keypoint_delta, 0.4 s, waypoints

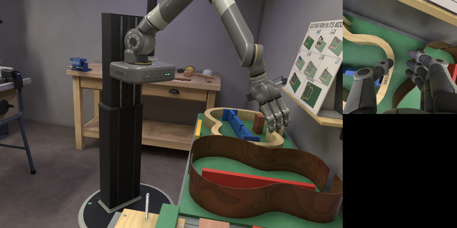R 426 323 954, 46 89 -6, 9 -12 -99, 33, tips 0 -29 176, 30 27 178, 0 27 178, -30 27 178. Base. Camera 1346, 2 32 95, 100 -7 0

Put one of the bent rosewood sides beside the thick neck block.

R492521403487507503489506494t500499500i500500500m500500501r500500500 B500500500
